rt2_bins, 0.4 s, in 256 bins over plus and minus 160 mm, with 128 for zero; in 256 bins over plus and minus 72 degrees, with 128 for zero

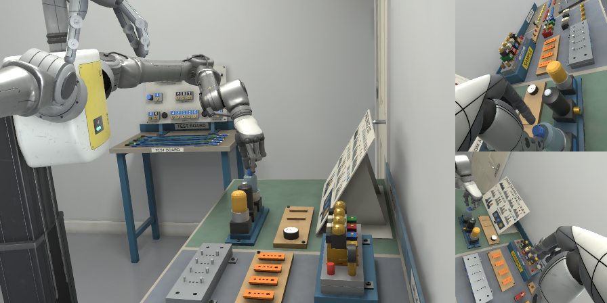R 264 -422 522, 0 0 -100, 94 34 0, 104, tips 9 -10 133, 25 112 135, 7 113 135, -11 113 131. L 524 60 157, 3 0 -100, -35 94 -1, 12, tips 15 -31 134, 16 -70 136, 7 -47 80, -11 -43 71. Base. Camera 464 -1282 535, 0 97 -24, 100 -2 -8

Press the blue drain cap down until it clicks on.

0 128 128 128 128 128 128 0 128 128 128 128 128 128 128 128 128 128 128 128 128 128 124 128 128 128 230 128 128 128 128 128 128 128 128 128 128 128 128 128 128 128
